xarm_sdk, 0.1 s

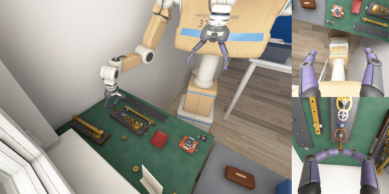R 398 -466 903, -4 -15 -99, 98 -21 -1, 5, tips 0 -12 130, 0 10 131. L 283 -29 1191, 0 0 -100, 0 -100 0, 126, tips 0 75 146, 0 -74 147. Base. Camera 853 -55 1448, -70 -31 -64, -38 92 -2
right.set_servo_cartesian([397.9, -466.2, 902.8, -179.4, 9.1, 77.8])
right.set_gripper_position(36)
right.move_thumb(0.0, -12.0, 130.0)
right.move_index(0.0, 9.9, 131.1)
left.set_servo_cartesian([283.4, -29.5, 1190.6, -179.9, 0.1, 0.0])
left.set_gripper_position(850)
left.move_thumb(0.0, 74.6, 146.0)
left.move_index(0.0, -74.0, 146.6)
base.move(0.0, 0.0, 0.0)

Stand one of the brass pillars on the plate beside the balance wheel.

right.set_servo_cartesian([397.4, -466.1, 896.7, -179.5, 9.0, 77.8])
right.set_gripper_position(0)
right.move_thumb(0.0, -9.5, 128.1)
right.move_index(0.0, 5.6, 128.7)
left.set_servo_cartesian([283.3, -29.4, 1190.6, -179.9, 0.1, 0.0])
